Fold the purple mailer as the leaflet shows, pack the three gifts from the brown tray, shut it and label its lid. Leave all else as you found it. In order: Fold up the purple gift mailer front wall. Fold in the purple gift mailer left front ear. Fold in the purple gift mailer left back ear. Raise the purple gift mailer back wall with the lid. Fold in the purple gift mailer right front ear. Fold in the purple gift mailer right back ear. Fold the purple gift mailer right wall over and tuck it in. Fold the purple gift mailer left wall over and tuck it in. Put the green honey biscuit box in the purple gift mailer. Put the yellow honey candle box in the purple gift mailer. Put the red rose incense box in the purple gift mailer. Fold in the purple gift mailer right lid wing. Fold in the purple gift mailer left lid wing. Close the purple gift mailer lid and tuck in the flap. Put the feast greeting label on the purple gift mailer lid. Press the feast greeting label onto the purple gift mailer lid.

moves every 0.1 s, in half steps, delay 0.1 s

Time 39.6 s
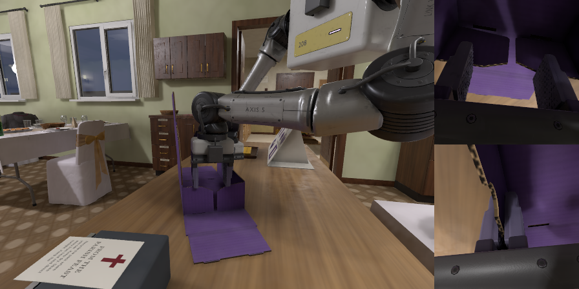C510 R509558411501600500402501479002e521506492 L497548369498600500598502520067e565497323

hold
L506514500
hold
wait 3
R502500500500500500500
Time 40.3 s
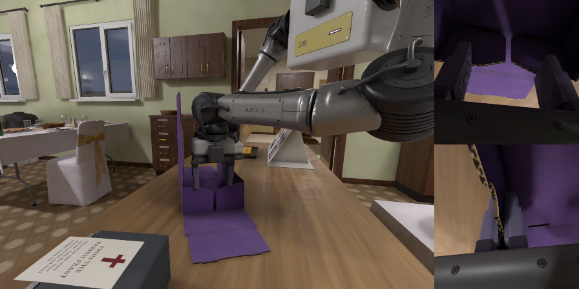C510 R509558411501600500402501480002e521505492 L498548369499600499598501521069e565497323

hold
hold
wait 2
R500500500500500500522
hold
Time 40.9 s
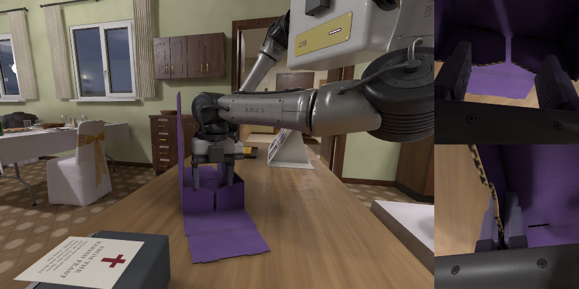C510 R509557411502600500402502479002e521505492 L498548369499600500598501521069e565497323

hold
hold
hold
hold
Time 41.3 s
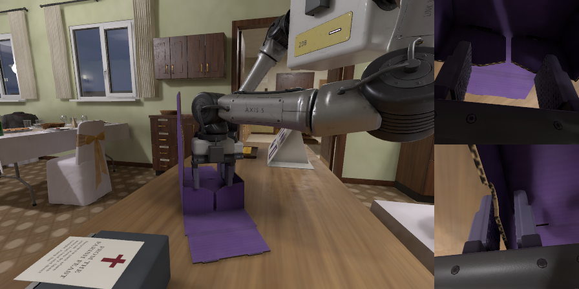C510 R509557411502600500402502479024e521505492 L498548369499600500598501521069e565497323

L504514500
R500502502500504502500 L504518500
R500496504500506504500 L504522500
R500472508
R500446516498500500475
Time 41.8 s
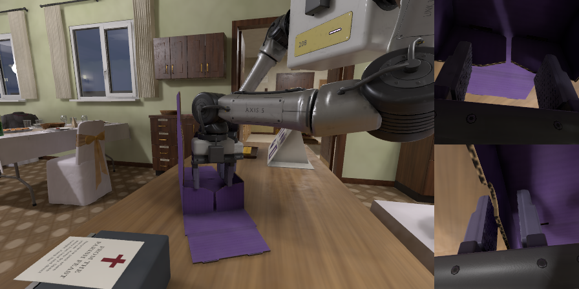C510 R509557411500600500402500482024e521505493 L497548369499600499598501521068e565497323

R498432538490500498500
R500438564482500496500
R503460592474498494500
R505482608466496492500
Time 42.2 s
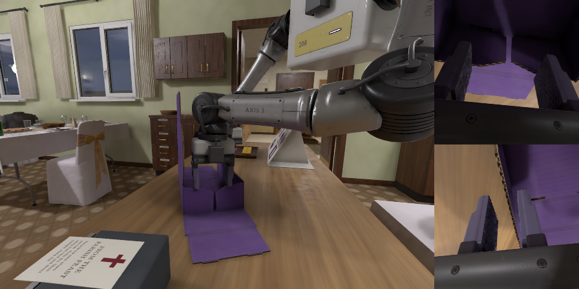C510 R509545418501600493402499482023e520502502 L497548369499600499598501521068e565497323

R505494616462496490500
R503502610462498492500
R501528586468498494500
R500556560476498496500
